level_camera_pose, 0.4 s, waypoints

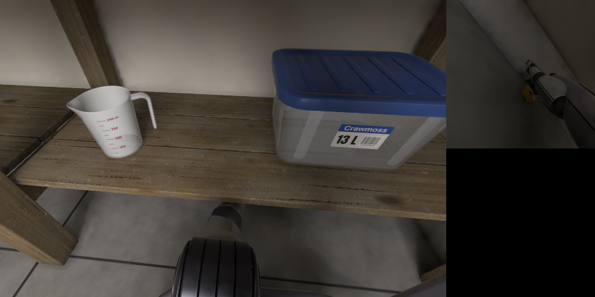R 104 711 687, 3 93 37, 7 -37 93, 6, tips 47 87 62, 19 102 98, 3 109 101, -12 101 98. Base. Head -86 43. Camera 704, 0 68 73, 100 0 0
R526678422503593537507463593006t500500500i500500500m500500500r500500500 B500500500 E500500

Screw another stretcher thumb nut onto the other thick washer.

R526678422503593537507463593000t499501501i500492504m500496501r500497502
